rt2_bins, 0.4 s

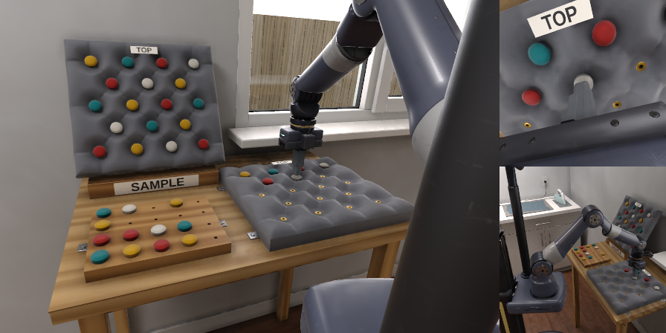R 603 117 36, 0 1 -100, 37 -93 0, 0. Base. Camera -195 273 359, 93 -2 -37, -1 -100 5

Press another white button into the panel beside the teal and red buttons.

0 128 128 120 128 128 128 255 128 128 128
